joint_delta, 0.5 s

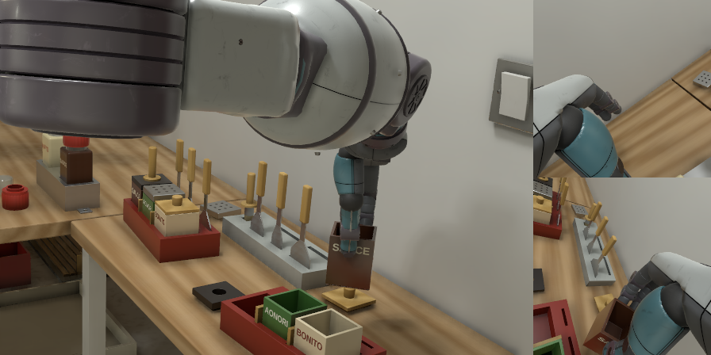R joints 124 58 -107 94 110 -46 -27, 776 -270 154, 1 0 -100, 58 82 0, 54, tips 23 20 153, 30 95 155, 6 93 156. L joints 36 70 14 119 68 -87 23, 602 501 264, 0 0 -100, -100 0 0, 119, tips 21 14 152, 30 -130 154, 6 -130 154. Torso joints 459. Base. Camera 221 -1101 516, 43 85 -29, 90 -43 7

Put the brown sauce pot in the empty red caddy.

R602541419672222517990485t500508499i500497500m500494499 L503501498500500500501500 B500500500
